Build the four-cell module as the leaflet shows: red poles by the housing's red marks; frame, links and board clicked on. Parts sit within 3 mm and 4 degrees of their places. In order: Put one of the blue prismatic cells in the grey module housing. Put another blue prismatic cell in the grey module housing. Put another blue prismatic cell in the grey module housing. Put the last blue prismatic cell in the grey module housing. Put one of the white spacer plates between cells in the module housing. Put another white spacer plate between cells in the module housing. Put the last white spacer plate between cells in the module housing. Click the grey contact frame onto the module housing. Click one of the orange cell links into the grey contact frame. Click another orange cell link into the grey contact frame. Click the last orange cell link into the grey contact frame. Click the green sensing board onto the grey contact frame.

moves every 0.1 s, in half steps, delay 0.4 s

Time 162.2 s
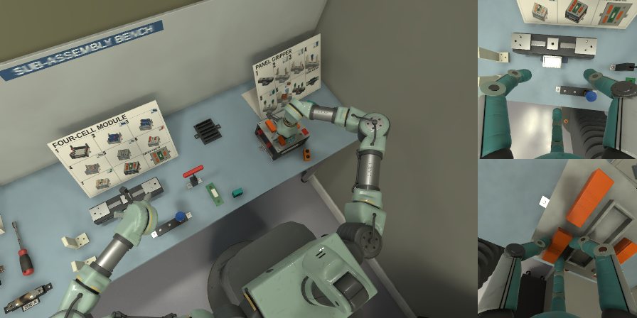C566 R578772396501600502586499551037t500478648i523517647m477517648e634687360 L437746301473592529543485589092t500554647i546473647m454473647e427683219

R437448418529578528500e514506497
R439466422525580535500m502498499
R440476424521584542500
R439484428512584545500e476516510
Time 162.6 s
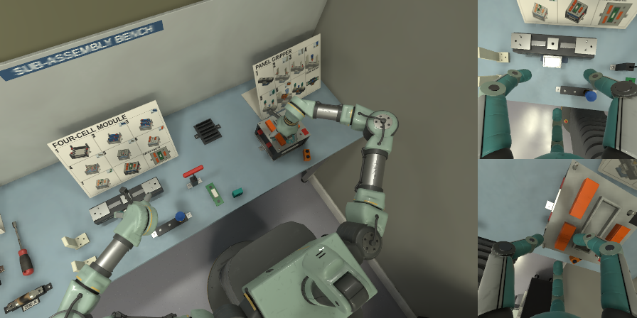C566 R572758389497600510595500531056t500466647i531519647m468519647e637680358 L438746301472592529543485589092t500554647i546473647m454473647e427683219

R440492429501586545500e462516514
R438496432491586544500e452526518
R438502435481586543500e444534518
R436506439475586540500
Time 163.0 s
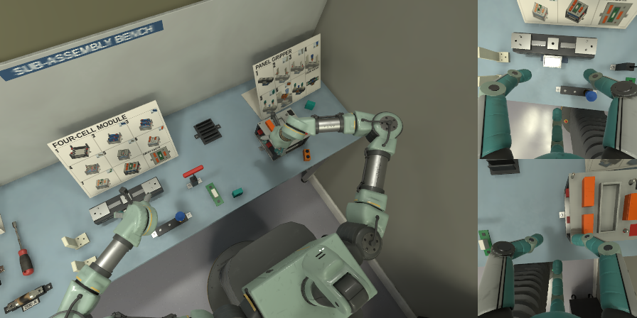C566 R562753378488596527598515491052t500466647i529518647m471517647e638682358 L437746300473592529543485589092t500554647i546473647m454473647e427683219

R438512441473586540500
R438516441471586539500
R436520442471586536500
R435524443468586533500
